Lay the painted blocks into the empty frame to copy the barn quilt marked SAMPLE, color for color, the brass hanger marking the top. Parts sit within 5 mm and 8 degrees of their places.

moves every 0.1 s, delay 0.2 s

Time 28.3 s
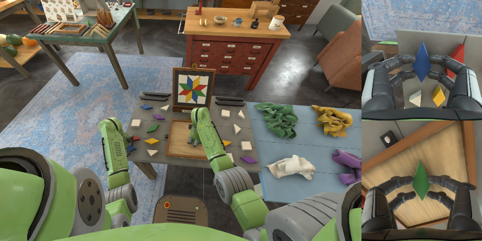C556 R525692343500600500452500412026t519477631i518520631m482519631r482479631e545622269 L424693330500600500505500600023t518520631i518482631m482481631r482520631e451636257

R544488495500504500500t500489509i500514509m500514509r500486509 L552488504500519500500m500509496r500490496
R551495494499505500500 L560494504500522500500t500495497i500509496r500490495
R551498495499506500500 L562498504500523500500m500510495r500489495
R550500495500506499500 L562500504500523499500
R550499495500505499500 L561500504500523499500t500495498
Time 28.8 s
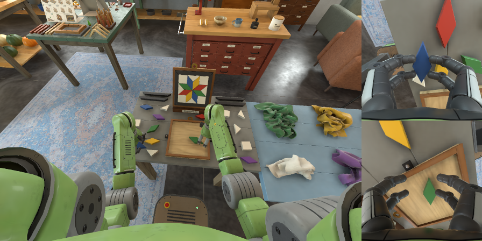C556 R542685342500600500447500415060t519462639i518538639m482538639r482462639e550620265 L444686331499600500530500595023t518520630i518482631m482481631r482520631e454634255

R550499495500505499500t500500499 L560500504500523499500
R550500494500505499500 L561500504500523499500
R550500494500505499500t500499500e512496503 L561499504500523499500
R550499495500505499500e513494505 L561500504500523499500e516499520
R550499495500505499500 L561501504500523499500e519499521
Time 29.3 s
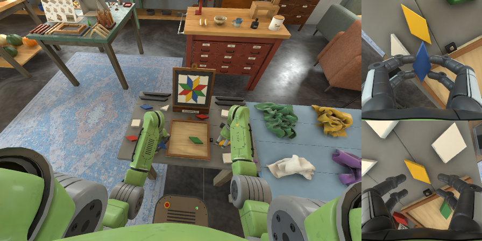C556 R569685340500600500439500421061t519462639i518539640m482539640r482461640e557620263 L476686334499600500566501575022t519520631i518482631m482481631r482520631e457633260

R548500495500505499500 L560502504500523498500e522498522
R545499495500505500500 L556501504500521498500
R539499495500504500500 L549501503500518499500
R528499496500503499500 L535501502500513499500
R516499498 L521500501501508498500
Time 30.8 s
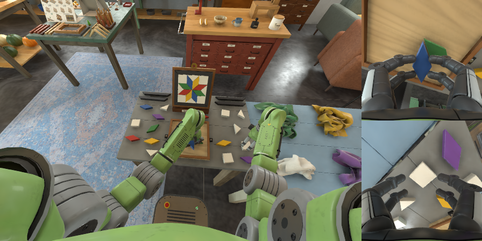C556 R602684337500600500430500429062t519461640i518539640m482539640r482461640e567617268 L517687337500600500595500530023t519520631i518482631m482481631r482520631e472630274

hold
R499499499
hold
R499503498t500504495i500495493m500495493r500505493 L499502498
R499512497t500505493 L500505497500499500500
R499519497t500504494i500495493m500496493r500505493 L500507497
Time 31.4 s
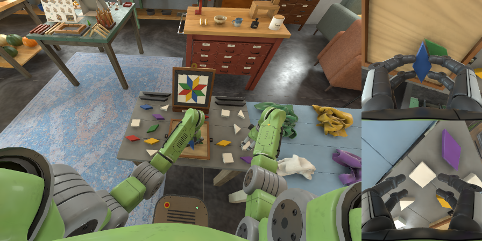C556 R602684337500600500430500429062t519461640i518539640m482539640r482461640e567617268 L517687337500600500595500530023t519520631i518482631m482481631r482520631e472630274

R500521497t500502497i500495496m500496496r500505496 L500506499
R500519498i500495497m500495497r500505497 L500504500500500500500
R499513499t500501499i500496499m500495499r500504499 L501503500
R499507499t500502498i500495500m500495500r500504500 L501503500
Rt500504498i500495500m500495500r500505500 L500502500
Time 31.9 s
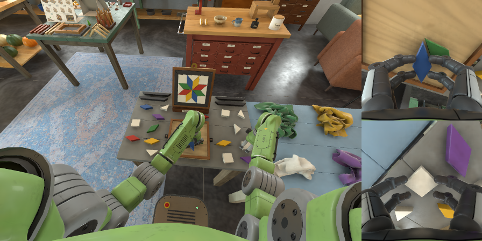C556 R602694336500600499430499429047t519467633i518530630m482530631r482470631e567621268 L517690337500600500595500531023t519520631i518482631m482481631r482520631e472631274

Rt500504499i500495500m500495500r500505500
Rt500504500i500500499m500500499r500501500
Rt500500501i500497498m500497498r500504498 L500500500
Rt500502499i500493497m500493497r500507497 Lr500488494
Rt500504498i500490496m500490496r500510495
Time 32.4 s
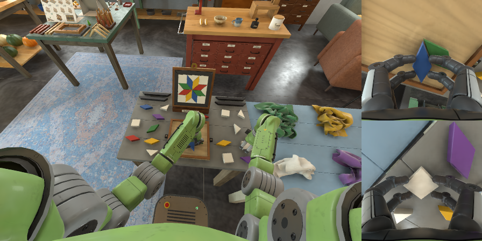C556 R602695336500600500430500429042t519470631i518528631m482527631r482472632e567621268 L518691337500600500595500531023t519520631i518482631m482481631r482520631e473631274

L499499499
Ri500490497
R499495499r500511496 Lt500498499i500505498m500505498r500494497
R499486499 Lt500501500i500501500m500501500r500499500
R495480499500501500500 L499497499i500499500m500499500r500501500
R489478499 L499493499t500502500i500498500m500498500r500502500
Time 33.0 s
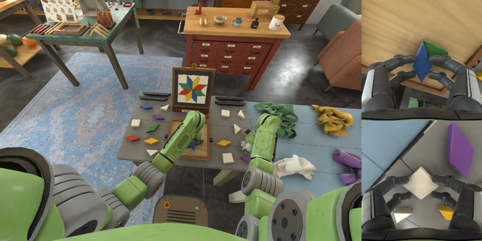C556 R602694336500600500430500429042t519469631i518527631m482526630r482472631e567621268 L518691337500600500595500531023t519520631i518482631m482481631r482520631e473631274

R475482498500501500500 L495490499500498500500t500503500i500497500m500497500r500503500
R459486497500501500500e484497487 L488490500500494500500t500507500i500492500m500492500r500507500
R448492495500502500500e481498485 L474492501500485500500t500509501i500489500m500489500r500510500e496498499
R444496495500502500500 L458493504500476500500t500507500m500491499r500507499e483506492
R444500495500502500500 L447497504500469500500r500504500
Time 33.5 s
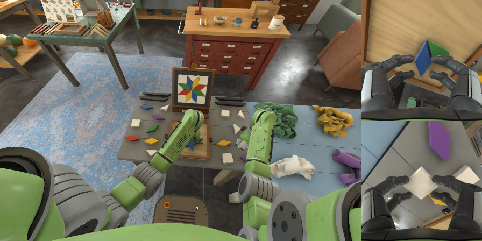C556 R590687335500600500428500430042t519469631i518527631m482526630r482472631e562620264 L515688337500600500593500537034t519526631i518476631m482476631r482525631e471631274

R445499496500502501500 L445498505500467500500
R445499496500502501500 L445499505500467501500r500501500
R445500496500502501500 L445500505500467501500
R446501496500502501500 L445500505500467501500
R446502496500502501500e492500499 L445500504500467501500
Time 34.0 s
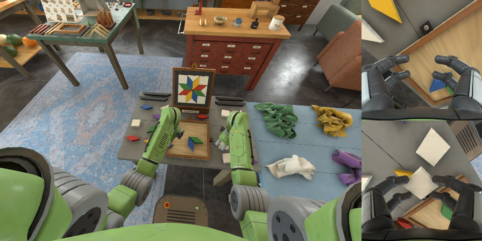C556 R562686333501600500426501433042t519469631i518527631m482526630r482472631e555621256 L489687340500600500559500580046t519531631i518469631m482469630r482531631e462634269

R448502496 L448500504500469501500
R452502496500502501500 L452500504500471501500
R463502497 L462500504500477501500
R476501498 L475499502500485501500
R487500499 L487499501500492501500
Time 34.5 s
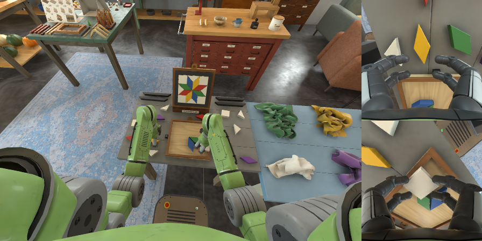C556 R535687331501600500423501436042t519469631i518527631m482526630r482472631e550623255 L462687342500600500508500600046t519531631i518469631m482469630r482531631e456635266

L495499499
R499499499 L499499499500499501500
hold
L500500499500500500500
L500500499
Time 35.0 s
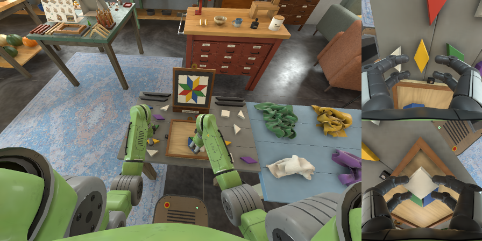C556 R530687331500600500423500436042t519469631i518527631m482526630r482472631e549623256 L457687343500600500497500600046t519531631i518469631m482469630r482531631e455635266

hold
Rt500505498m500491498
hold
hold
hold
R501500499 L501499499
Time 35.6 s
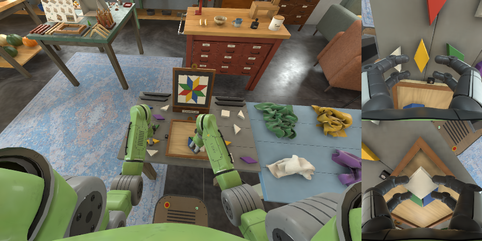C556 R530687331500600500423500436041t519470631i518527631m482526631r482472631e549623256 L457687343500600500497500600046t519531631i518469631m482469630r482531631e455635267

hold
R501500499 L501499499
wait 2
R499503499500499500500 L499507499t500496500i500503499m500503500r500497500
R499506499500498500500 L499514499500499500500t500493500i500506499m500505500r500495500
R499508499500498500500 L499517499r500495500
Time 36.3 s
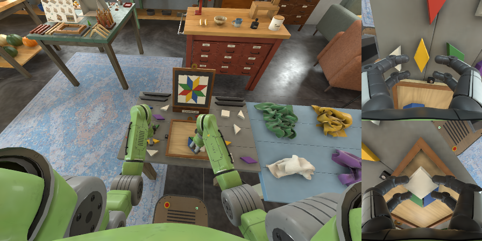C556 R530688331500600500423500436041t519470631i518527631m482526631r482472631e549623256 L457687343500600500497500600046t519531631i518469631m482469630r482531631e455635267

R499507500 L499516499i500505500m500505500r500495500
R499506500 L499513499t500498500i500505500m500505500r500495500
R499504500 L500509498i500505500m500505500r500495500
R499502500 Lt500498500i500505500m500505500r500495500
R499501500 L500501499t500497500i500505500m500505500r500495500
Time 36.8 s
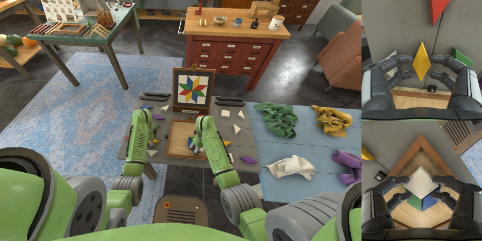C556 R530692331500600500425500434041t519470631i518527631m482526631r482472631e549625256 L456695343500600500496500600031t519524631i518477630m482476630r482524631e455637266

R499500500 Lt500497500i500505500m500505500r500495500
Lt500497500i500505500m500500501r500498500
L500499499t500496500i500499500m500499500r500500499
R500500499 Lt500496500i500499500
Lt500500499i500504498m500503498r500497498
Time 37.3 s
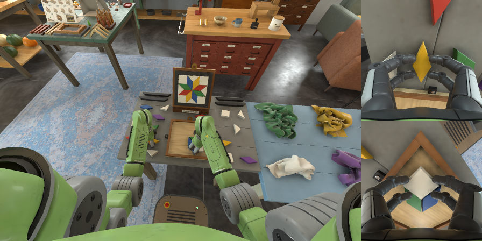C556 R529692332500600500425500434041t519470631i518527631m482526631r482472631e549625257 L456696343500600500496500600022t519520631i518482631m482480631r482520631e455638266

Lt500499498i500508497m500508497r500494498
Rt500504498i500493497m500493497r500508497 Lt500497497i500511495m500511496r500491497
Rt500501499i500497499m500498499r500503499 L500499499i500509496m500509497
R500499499t500499500i500501500m500501500r500499500 L500498499t500496498i500507497m500507497r500492497
R500495499t500498500m500502500r500498500 L500490500t500496500i500504500m500504499r500495499
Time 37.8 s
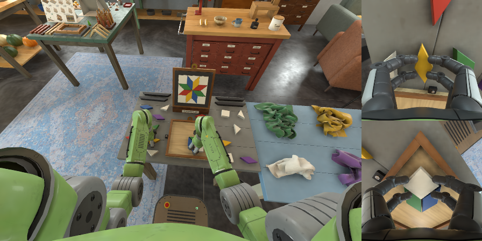C556 R529692332500600500425500434041t519470631i518527631m482526631r482472631e549625257 L456696343500600500496500600013t519517629i518488628m482486628r482514629e455638266

R500493499t500497500i500503500m500503500r500497500 L500487499t500500502i500499503m500499503r500501503
Rt500497501i500505500m500506500r500497500 Lt500498503i500501504m500501504r500499504
Rt500499500m500504500 L501497499t500496502i500502503m500502503r500498503
Rt500501500 Lt500495501i500504501m500504501r500496501
Rt499502499i500498499m500500499r500500499 L500499499t500499500i500499500m500499500r500501500
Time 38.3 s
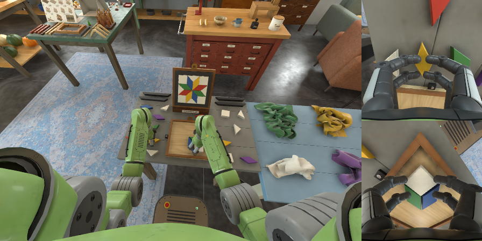C556 R529691331500600500425500434048t519466631i518530631m482530631r482469631e549624257 L456693343500600500496500600006t519513630i518491630m482490630r482510630e455637266

R505496502500502500500t499502500i500499500m500500499r500501500 L500495499t500507500i500489500m500491500r500509500
R512492505500504500500t500503500i500496499m500496499r500504499 L500488499t500513500i500484500m500485500r500515500
R525490512500508500500i500498500m500497500r500503500 L501485500500499500500t500516501i500481500m500482500r500518500
R539493519500513500500t500501500i500497499m500497499r500503499 L501488500500498500500t500514501i500484500m500485500r500515500
R548496523500516500500t500502500i500499500m500499500r500501500 L501494499500497500500r500510500
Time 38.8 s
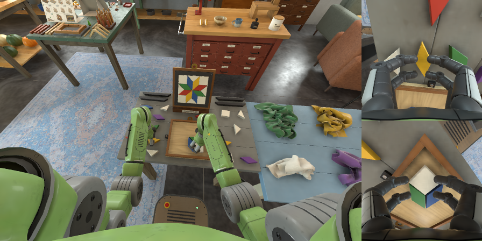C556 R533689333500600500422500437044t518470631i518529630m482530630r482470631e549624257 L457690343500600500496500600022t519519631i518482631m482481631r482518631e455636266

R550498524500516500500t500501500 L501498500500497500500
R550499525500516499500 L501499500
R550499525501517499500i500501500 L501499500500498500500t500500499
R549499524501517499500 L501499499500497500500
R549499524501516499500 L500500499500497500500
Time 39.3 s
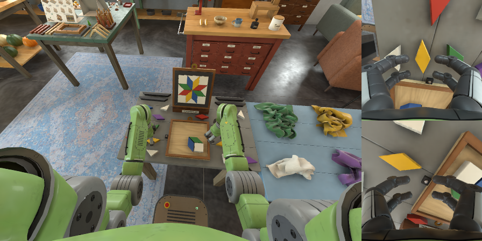C556 R557687346500600499408499461041t519471631i518528630m482528630r482472631e553622267 L457687343500600500492500600046t519531632i518469631m482469631r482531631e455636266

R549499524500516499500 L500500500500498500500
R549499525500517499500 L501499500500498500500
R546499523501516500500 L501499500500498500500
R542499521501514500500 L500499500500498500500
R532499515501511499500 L500499499500498500500
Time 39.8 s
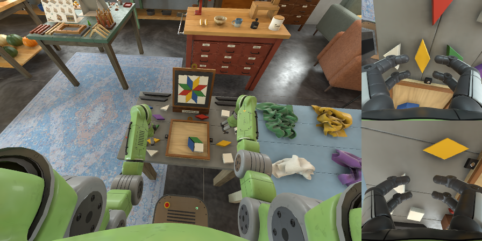C556 R583687359499600499400499491042t519471631i518529630m482528630r482472631e563619283 L457687343500600500487500599046t519531631i518469631m482469631r482531631e455636267

R519498509501507499500
R509499504501503499500
L499500499
hold
hold
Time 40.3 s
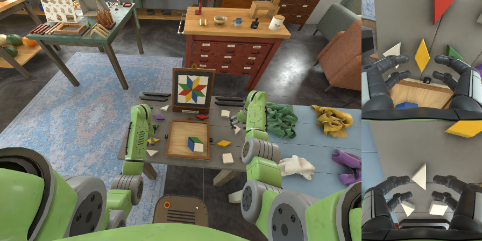C556 R595687365499600500400500504042t519471631i518529630m482528630r482472631e570614292 L457687343500600500485500599046t519531631i518469631m482469631r482531631e455636267

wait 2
R500499499
L500501499t500495500i500504500m500504500r500496500
L499507499t500494500i500505500m500505500r500495500
L499514500t500495500i500505500m500505500r500495500
L499518500t500497500i500505500m500505500r500495500
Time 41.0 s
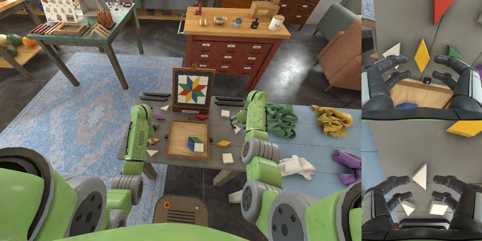C556 R595687365500600500400500504042t519471631i518529630m482528630r482472631e570614292 L457688343500600500485500599042t519528631i518471631m482471631r482529631e455636267

L499517499501501500500t500498500i500505500m500505500r500495500
L499512499t500498500i500505500m500505500r500495500
L500507499t500498500i500505500m500505500r500495500
Lt500497500i500505500m500505500r500495500
Lt500497500i500505500m500505500r500495500
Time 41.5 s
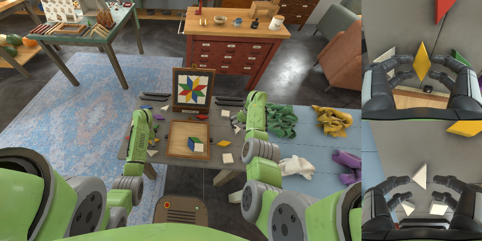C556 R595687365500600500400500504042t519471631i518529630m482528630r482472631e570614292 L457696343500600500486500599029t519523631i518478631m482479631r482522631e455638266

Lt500496500i500505500m500501500r500499500
Lt500496499i500500499m500500499r500500499
Lt500499499i500504498m500504498r500496498
Lt500497497i500507496m500508496r500493496
hold
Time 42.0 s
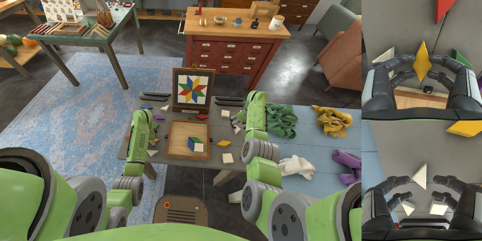C556 R595687365500600500400500504042t519471631i518529630m482528630r482472631e570614292 L457696343500600500486500599023t519520631i518481631m482481631r482519631e455638266

Lr500492497
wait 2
L499500499
hold
L499500499
hold
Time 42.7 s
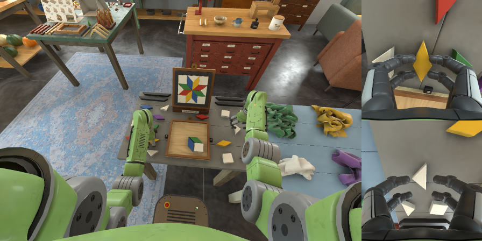C556 R595687365500600500400500504042t519471631i518529630m482528630r482472631e570614292 L457696343500600500486500599023t519520631i518482631m482481631r482520631e455638266

L499500500
hold
L499494499
L500485499
L505480499500497500500
L513479498500493500500
L528484495499485500500
L544488494499476500500i500507497r500491496
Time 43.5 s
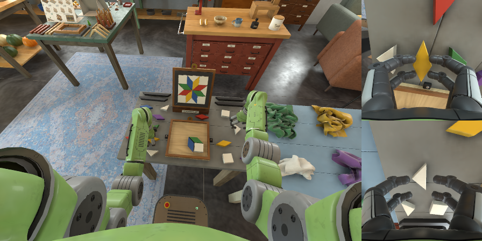C556 R595687365500600500400500504042t519471631i518529630m482528630r482472631e570614292 L458691344500600501484499599023t519521631i518482630m482481631r482520631e455637266

L553493494500471500500t500496498i500508496m500509496r500490495
L555497493500470500500t500495498i500509496m500510496r500489495
L555499493500470499500
L555500493500471499500
L552502493500472499500
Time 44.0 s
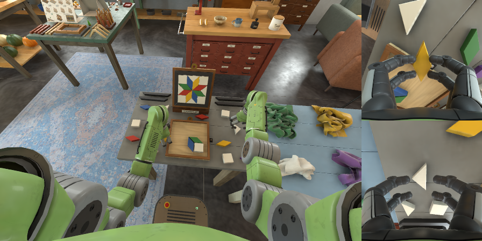C556 R595687365500600500400500504042t519471631i518529630m482528630r482472631e570614292 L479686341499600500446499584023t519521631i518482630m482481631r482520631e459637268

L547503494500475499500
L535502495500481499500
L522501497500487499500
L511501498500493499500
hold
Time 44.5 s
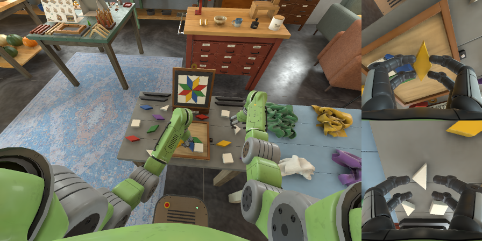C556 R595687365500600500400500504042t519471631i518529630m482528630r482472631e570614292 L504687338499600500414499551023t519521631i518482631m482482631r482520631e467637272

L500499499
L499499499
hold
hold
R499506499t500504500i500496500m500496500r500504500 L500503499500498499500
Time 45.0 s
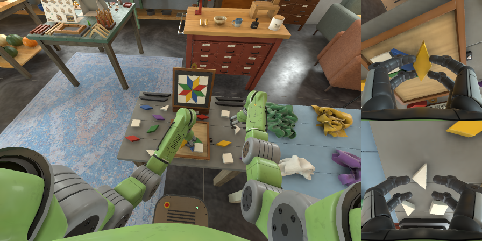C556 R595687365500600500400500504042t519471631i518529630m482528630r482472631e570614292 L508687338500600500411500546023t519521631i518482631m482482631r482520631e469637273

R499513498500501500500t500505500i500495500m500495500r500505500 L501506499500497499500
R498517498t500505500r500505500 L501508499
R499517499i500495500m500495500r500505500 L501507499
R499513499t500502499i500495500m500495500r500505500 L501506499
R499508498t500502499i500495500m500495500r500505500 L501504499
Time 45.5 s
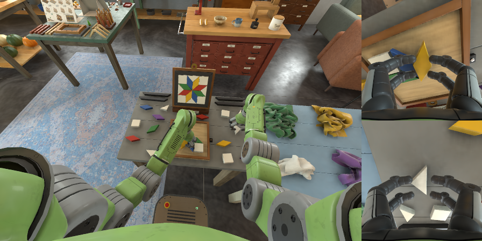C556 R595693365500600500400500505032t519476631i518524630m482524630r482477631e570616293 L508690338500600500410500543023t519521631i518482631m482482631r482520631e468638272

R500502499t500503500i500495500m500495500r500505500 L501502499
Rt500503500i500495500m500495500r500505500 L500501499
Rt500504500i500495500m500495500r500505500 L500501499
Rt500504500i500495500m500495500r500505500
Rt500499500i500499500m500499500r500501500
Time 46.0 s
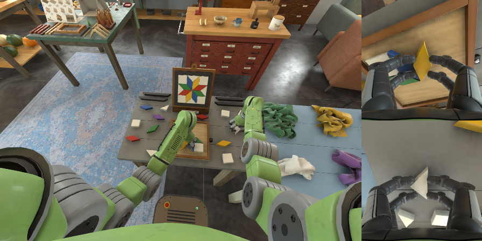C556 R595696365500600500400500505021t518480630i518517630m482516630r482484631e571617293 L509692338500600500410500544023t519521631i518482631m482482631r482520631e469638272

Rt500502498i500496497m500496497r500504497
Rt500504497i500493496m500493496r500508495
Rt500503498i500495497m500494497r500507496
hold
hold
R498499499
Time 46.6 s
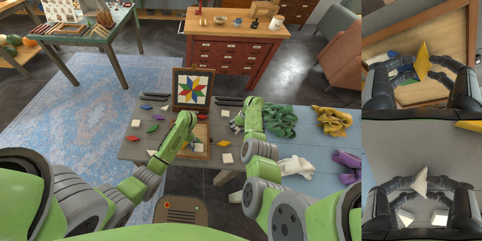C556 R595696365500600500400500505020t519481630i518516630m482516631r482484631e570617293 L509692338500600500410500544023t519521631i518482631m482482631r482520631e469638272

hold
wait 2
R499490498 Lt500498499i500504498m500505498r500494497
R498481498500499500500e499493499 L499499499t500500499i500501500m500501500r500499500e501501501
R492478496500496500500e495494495 L499495499t500501500i500499500m500499500r500501500e501500502
R482480491500491500500t500504498i500494497m500493496e491499490 L498491499t500502500i500498500m500498500r500502500e501498502
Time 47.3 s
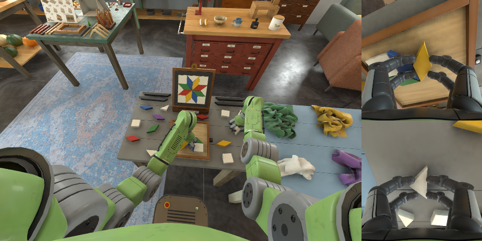C556 R594695365500600500400500505020t519481630i518516630m482516631r482484631e570617293 L509692338500600500410500544023t519521631i518482631m482482631r482520631e469638272

R467485484500483500500r500508496 L491489500500503500500t500503500i500497500m500497500r500503500
R453489479500476500500i500493497m500492496 L480490501500508500500t500507500i500492500m500492500r500507500
R446495475499472500500t500505498i500492496r500509495 L461492503500516500500t500509501i500489500m500489500r500510500
R445497475499471500500 L445494506500523500500t500507500m500491499r500508499
R445499475499471500500 L437497507500526500500t500503500
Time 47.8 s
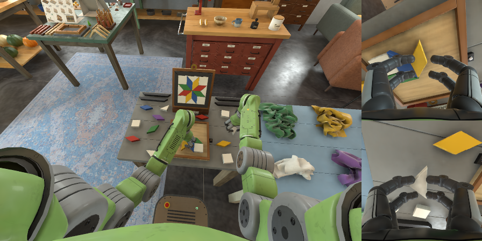C556 R582687359500600501402500482019t519481630i518516630m482516630r482484631e563619284 L505690338500600500412501548030t519525630i518478631m482478631r482523631e467639272

R445500475499471500500e481502475 L436499507500527501500e490501496
R446501475499471500500 L437500507500528501500
R447501475499471501500 L437500507501528501500
R447500475500471501500 L437500507501527501500
R446500475500471501500 L437500506500527501500
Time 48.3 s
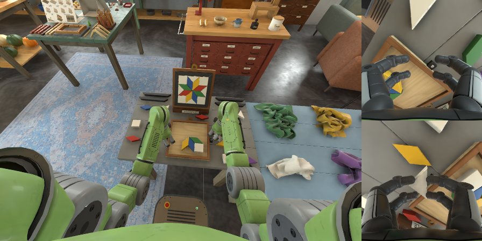C556 R555687347501600500423501436019t519481630i518516630m482516630r482484631e553621269 L475688342501600499443501582046t519531631i518469631m482469630r482531631e459639268

R446501474499471501500 L437500506500527501500
R447502475499472501500 L437500507501527501500
R451503477500474501500 L442500507501525501500
R458503480500477501500 L450499506501522501500
R470501486499483501500 L464499504500516502500
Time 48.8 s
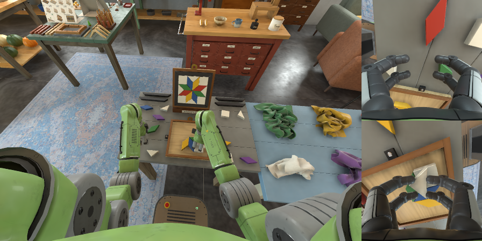C556 R527687334501600500465500406019t519481630i518516630m482516630r482484631e548622260 L443688346501600500488500599046t519531631i518469631m482469630r482531631e452637270

R482500491499490501500 L478499502500510502500
R492500495500496501500 L490499501
L497499500
hold
R501499499 L501499498500500500500
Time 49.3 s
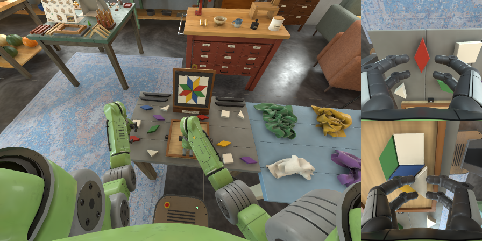C556 R513688328500600500491500400019t519481630i518516630m482516630r482484631e545623258 L426689348500600500513500599046t519531631i518469631m482469630r482531631e448635274

hold
L500499499
R500500499500499500500
hold
R501499499500500500500
